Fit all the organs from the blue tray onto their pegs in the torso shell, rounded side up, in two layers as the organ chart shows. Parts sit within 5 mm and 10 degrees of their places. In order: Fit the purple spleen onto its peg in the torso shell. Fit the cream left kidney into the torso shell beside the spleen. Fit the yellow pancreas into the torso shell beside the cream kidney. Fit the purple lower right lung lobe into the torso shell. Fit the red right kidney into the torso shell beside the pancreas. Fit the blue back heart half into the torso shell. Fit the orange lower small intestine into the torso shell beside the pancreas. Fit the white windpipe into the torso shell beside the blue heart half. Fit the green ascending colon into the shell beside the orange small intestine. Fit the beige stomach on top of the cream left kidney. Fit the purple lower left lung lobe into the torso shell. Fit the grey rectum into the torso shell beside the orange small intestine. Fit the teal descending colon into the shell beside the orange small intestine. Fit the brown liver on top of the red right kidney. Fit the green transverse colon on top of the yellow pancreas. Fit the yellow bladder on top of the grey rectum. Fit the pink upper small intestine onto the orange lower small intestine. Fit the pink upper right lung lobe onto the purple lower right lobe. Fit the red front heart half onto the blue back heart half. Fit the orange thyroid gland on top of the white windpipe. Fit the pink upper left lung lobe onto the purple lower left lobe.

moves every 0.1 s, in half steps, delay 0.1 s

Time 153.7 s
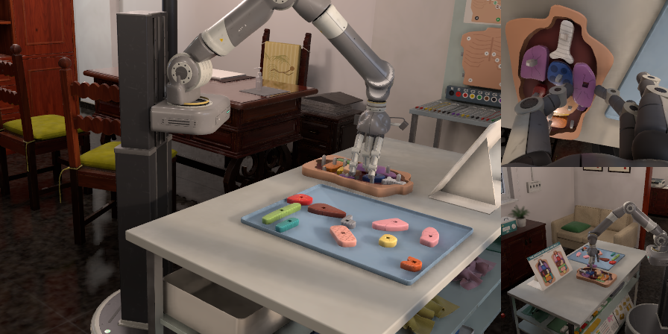C518 R601636684500600500455500411036t500468675i530599675m500528678r470595676e523506686

hold
hold
R500502498
R499504496502502502500
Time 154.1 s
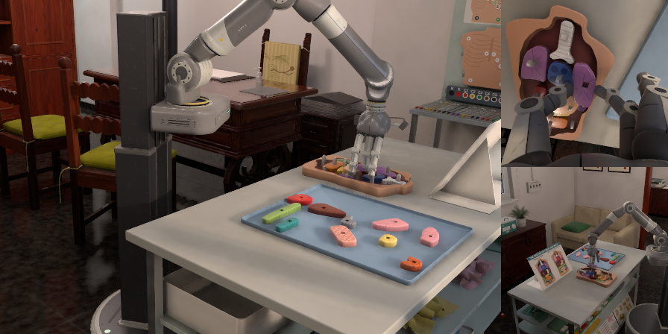C518 R601636684500600500455500411036t500468675i530599675m500528678r470595676e523506686

R499504496
R500504498
R500506498
R500510498
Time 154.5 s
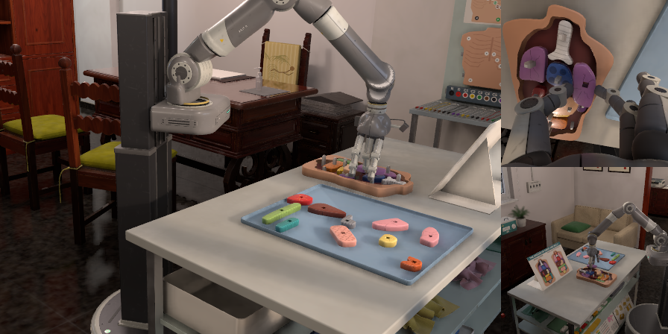C518 R601637684500600501454501411036t500468675i530599675m500528678r470595676e523507685

R500512500
R498512502
R498512500
R500512498
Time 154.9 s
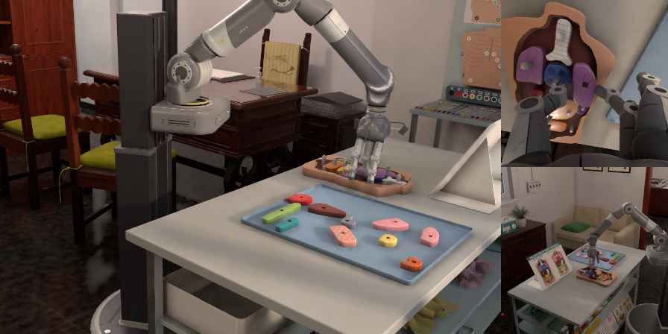C518 R600640684500600501454501411036t500468675i530599675m500528678r470595676e524508685

R500516500
R500518500
R500514500
R500510500
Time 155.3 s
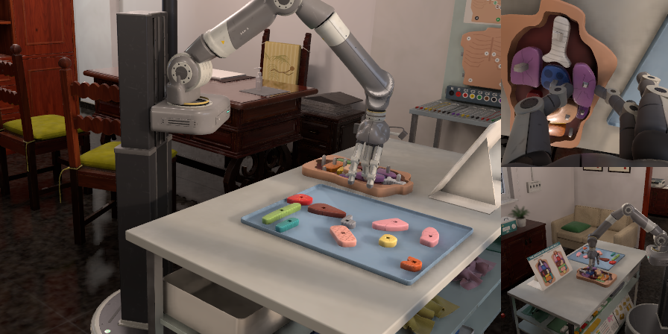C518 R600644684500600501454501411036t500468675i530599675m500528678r470595676e526510685

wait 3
Rt500511497i500499500m500484495
R500502500t500504499m500495499
Rt500499500i500501500m500501500
R500500500t500498500i500501500m500502500
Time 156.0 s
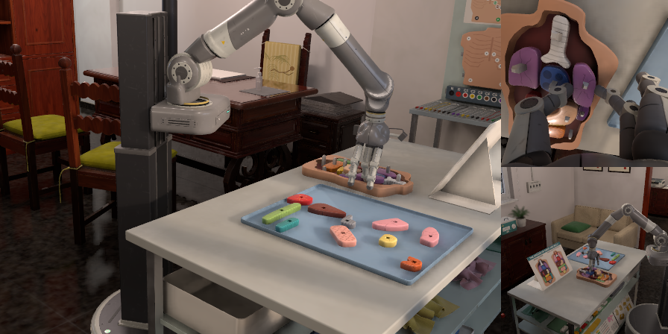C518 R600645684500600501454501411037t500468676i530598675m500528678r470595676e526510685

Rt500497500m500503500
hold
R500488500m500502500
R499474496t500501500m500502500
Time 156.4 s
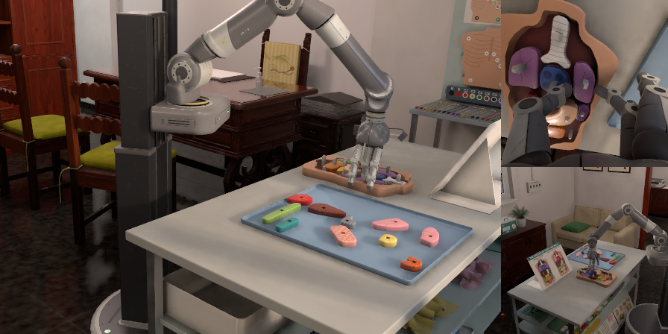C518 R600645684500600501454500411042t500465676i530599675m500530678r470595676e526510685

R494458485500504500500t500501500i500510494m500503500r500512494
R486452468500508500500t500501500i500518489r500520489
R475464435500514500500t500499500i500519487r500520488
R463484406500520500500r500516489e471484462
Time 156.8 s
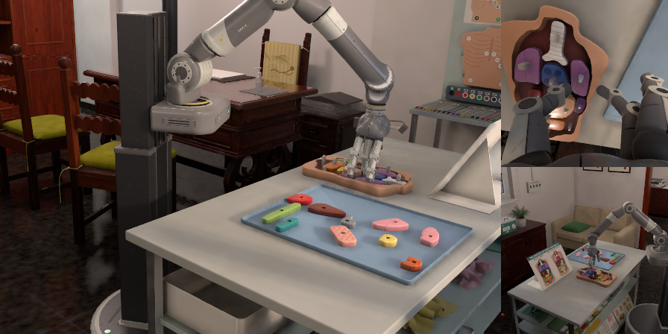C518 R599637680500600501451500413045t500465676i530608670m500533678r470606671e522506685

R457498391500522500500i500509493r500511491e472492453
R457500389500524500500i500506495e474496455
R457498391500524500500i500504496r500503497e478498459
R457500391500524500500i500502498r500505496e479500461
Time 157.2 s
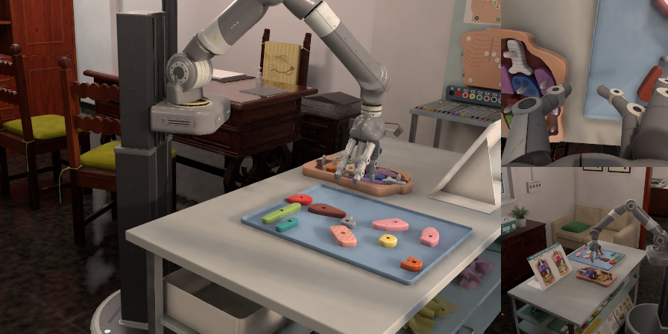C518 R591635658500600501438501422046t500464676i530623659m500534678r470621661e516503676

R457500389500524500500i500501499e480506458
R457502389498522502500e482510458
R457510393498522500500i500504496r500501499
R458522397500524500500
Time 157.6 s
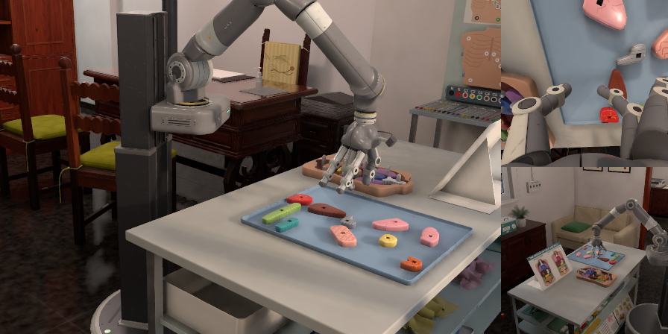C518 R581635633500600500425500434046t500464676i530622659m500534678r470625657e511504666

R461530402500522500500
R466534412498518500500i500503497
R473528433498514500500i500503497
R482518454498510500500
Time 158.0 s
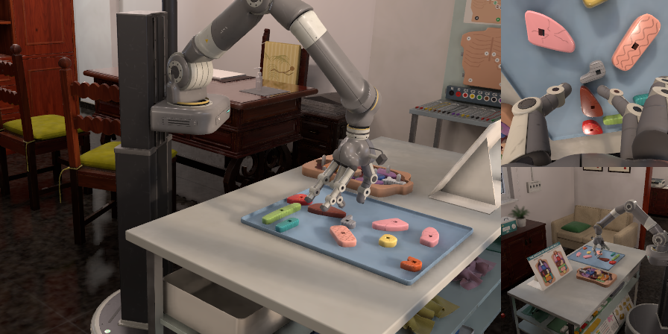C518 R573641612500600500415500447046t500464676i530621660m500534678r470625657e510510657

R491508475
Ri500503497
R500500502
hold
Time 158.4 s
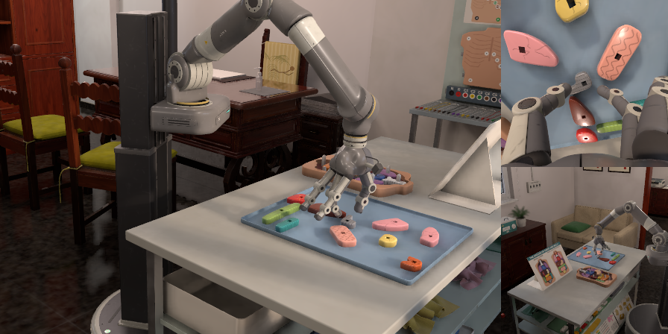C518 R570643605500600500413500451046t500464676i530620661m500534678r470625657e510512654

Ri500505496
R500510502500502500500t500505499i500504496m500493499r500498502
R500520502502504498500t500502500i500504496m500498500r500499500
R500526502t500507499i500499500m500490498r500498502e500514486
